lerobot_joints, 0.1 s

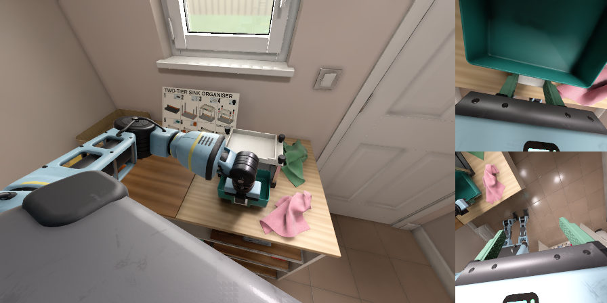R joints 149 58 -88 112 -55 113 -118, 350 -289 458, 1 1 -100, 0 -100 -1, 110. L joints 95 33 -97 111 -110 81 -86, 421 120 54, 5 1 -100, 23 -97 0, 48. Torso joints 461. Base. Head 27 44. Camera 152 38 582, 64 33 -70, 46 -89 0
{"right_j1.pos": 149.3, "right_j2.pos": 58.5, "right_j3.pos": -88.1, "right_j4.pos": 112.3, "right_j5.pos": -55.2, "right_j6.pos": 113.1, "right_j7.pos": -118.4, "right_grip.pos": 100, "left_j1.pos": 94.7, "left_j2.pos": 33.4, "left_j3.pos": -96.7, "left_j4.pos": 111.0, "left_j5.pos": -110.2, "left_j6.pos": 80.7, "left_j7.pos": -86.3, "left_grip.pos": 43, "t1.pos": 461.0, "forward.pos": 0.0, "left.pos": 0.0, "turn_left.pos": 0.0, "pan.pos": 27.3, "tilt.pos": 44.1}

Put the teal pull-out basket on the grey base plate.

{"right_j1.pos": 149.2, "right_j2.pos": 58.5, "right_j3.pos": -88.1, "right_j4.pos": 112.4, "right_j5.pos": -55.2, "right_j6.pos": 113.1, "right_j7.pos": -118.4, "right_grip.pos": 100, "left_j1.pos": 95.2, "left_j2.pos": 32.8, "left_j3.pos": -96.0, "left_j4.pos": 104.8, "left_j5.pos": -109.0, "left_j6.pos": 79.6, "left_j7.pos": -91.9, "left_grip.pos": 34, "t1.pos": 461.1, "forward.pos": -0.1, "left.pos": 0.1, "turn_left.pos": 0.0, "pan.pos": 27.3, "tilt.pos": 44.1}
